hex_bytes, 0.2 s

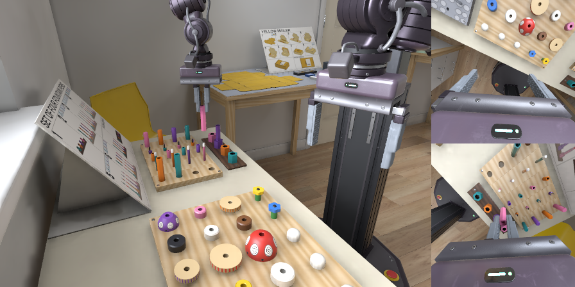R -46 250 803, 0 100 -1, -99 0 14, 14. L 206 206 417, 0 100 0, -69 0 73, 110. Camera 1133, -1 42 91, 100 3 0

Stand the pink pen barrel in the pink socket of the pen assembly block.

59C7E484C800800800FFF800800800800800800000
